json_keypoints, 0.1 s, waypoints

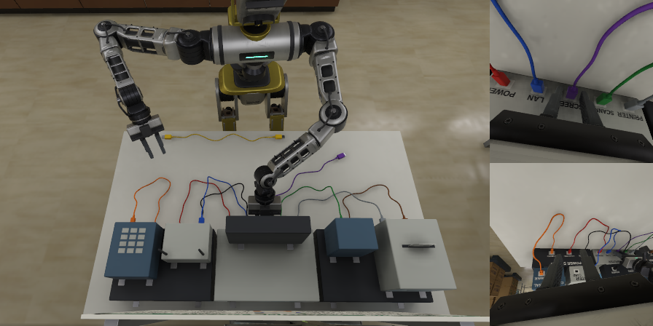R 359 -369 975, 56 20 -80, -35 94 0, 33. L 617 -14 838, 58 -5 -81, 9 100 1, 33. Base. Camera 861 -89 1864, -44 2 -90, 7 100 -1
{"right": {"points": [291.7, -393.8, 1071.7, 368.2, -394.2, 975.5, 349.8, -344.6, 975.3]}, "left": {"points": [547.9, -8.4, 935.6, 619.7, 12.5, 838.1, 615.1, -40.2, 837.8]}, "base": [0.0, 0.0, 0.000]}

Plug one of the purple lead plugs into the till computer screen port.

{"right": {"points": [291.6, -393.8, 1071.8, 368.2, -394.7, 975.6, 349.6, -344.2, 975.4]}, "left": {"points": [548.3, -8.8, 935.2, 620.2, 12.2, 837.7, 615.9, -40.6, 837.6]}, "base": [-0.3, 0.0, 0.000]}
